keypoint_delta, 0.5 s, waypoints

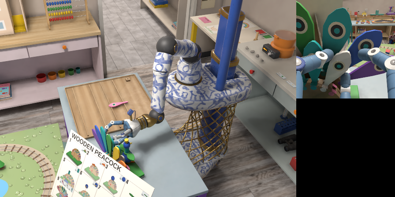R -150 1004 991, -83 3 -55, -45 54 71, 45, tips 0 -31 147, 27 16 147, -26 15 147. Base. Camera 1140, 1 62 78, 100 -2 0

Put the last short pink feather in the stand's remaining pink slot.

R490476519537523469523529467t500500500i500500500m499500500
